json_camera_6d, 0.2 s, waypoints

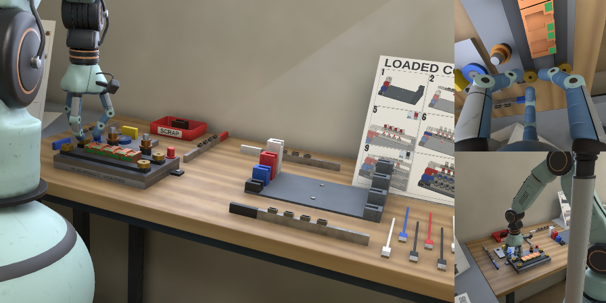R -309 -43 1091, -8 95 31, -92 6 -40, 29, tips 0 -22 146, 19 11 146, -20 11 146. Base. Camera 381, 7 -95 -31
{"arm": {"position": [-0.309, -0.043, 1.091], "rotation": [0.396, 0.319, -0.861, -0.915, 0.057, -0.399], "gripper": 0.029, "thumb": [0.000, -0.022, 0.146], "index": [0.019, 0.011, 0.146], "middle": [-0.020, 0.011, 0.146]}, "base": [0.000, 0.000, 0.000]}

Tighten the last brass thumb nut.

{"arm": {"position": [-0.309, -0.040, 1.092], "rotation": [0.795, 0.252, -0.552, -0.602, 0.211, -0.770], "gripper": 0.029, "thumb": [0.000, -0.022, 0.146], "index": [0.019, 0.011, 0.146], "middle": [-0.020, 0.011, 0.146]}, "base": [0.000, 0.000, 0.000]}
